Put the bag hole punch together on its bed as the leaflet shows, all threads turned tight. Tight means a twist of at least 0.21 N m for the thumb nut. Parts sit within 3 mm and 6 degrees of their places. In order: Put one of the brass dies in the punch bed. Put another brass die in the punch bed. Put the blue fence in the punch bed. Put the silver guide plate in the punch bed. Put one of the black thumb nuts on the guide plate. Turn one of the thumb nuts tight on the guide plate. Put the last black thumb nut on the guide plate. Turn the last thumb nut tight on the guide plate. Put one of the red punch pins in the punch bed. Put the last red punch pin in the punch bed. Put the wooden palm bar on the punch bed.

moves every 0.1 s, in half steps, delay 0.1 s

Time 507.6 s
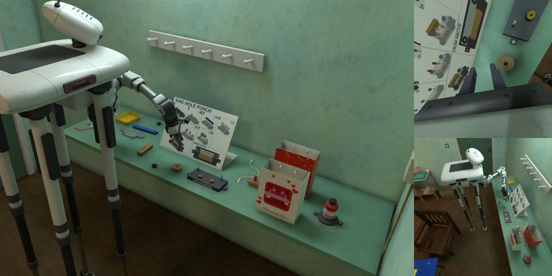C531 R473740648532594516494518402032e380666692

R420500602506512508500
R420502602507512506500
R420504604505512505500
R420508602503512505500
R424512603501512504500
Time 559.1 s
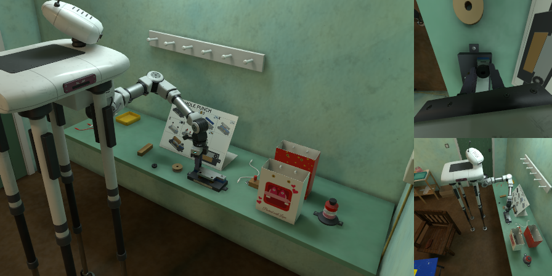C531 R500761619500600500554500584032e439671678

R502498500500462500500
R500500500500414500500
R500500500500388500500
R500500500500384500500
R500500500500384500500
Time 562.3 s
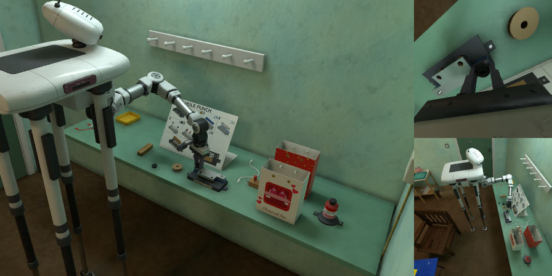C531 R501761619500600500456500590029e439672678

R498500501500612502500
R498500501500588502500
R500500502500560500500
R500500500500484500500
hold
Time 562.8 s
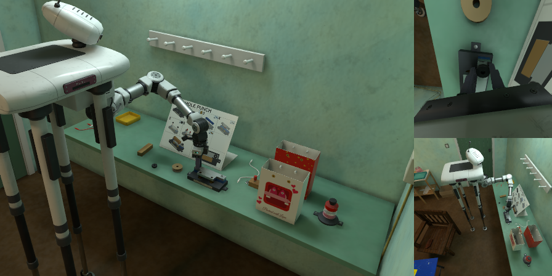C531 R501761619500600499521501598028e439671678

hold
hold
hold
R500500500500514500500
R500500500500528500500
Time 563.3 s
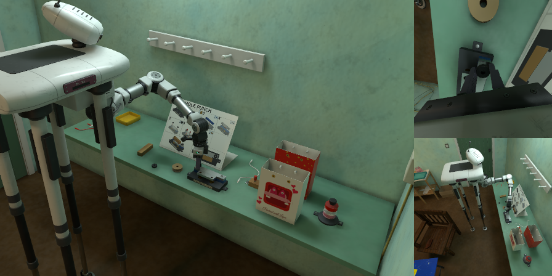C531 R501761619500600499515501599028e439671678

R500500500500532500500
R500500500500526500500
R500500500500516500500
hold
hold
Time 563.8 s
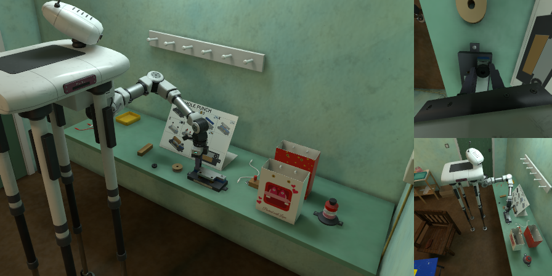C531 R501761619500600499531501595028e439671678

R500500500500504500510
R500500500500504500508
hold
hold
hold
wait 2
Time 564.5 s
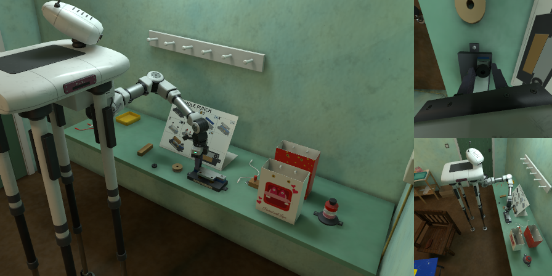C531 R501761619500600500532500595036e439671678

hold
R500488500500498500500
R500476500500494498500
R502476500502482492500
R502484500501470486500
R501486502500458482500
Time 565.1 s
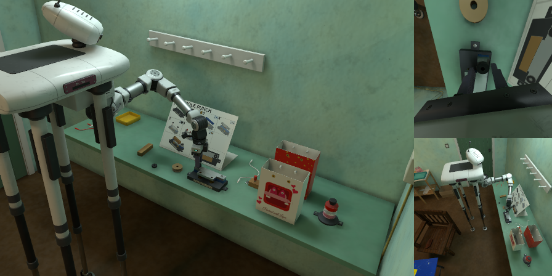C531 R501757619506600501518498598036e437668679

R501484504501450480500
R497482503499448479500
R495484503494446480500
R495484503492446480500
R493484504492444482500
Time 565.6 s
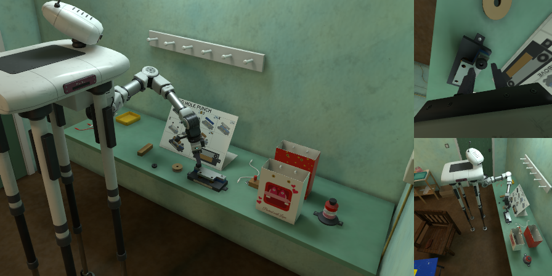C531 R500753620521598504475502597036e431666682

R491484504490446481500
R488484505488446483500
R488484505485446484500
R486484507485444486500e472524514
R484486508485444486500e470526515
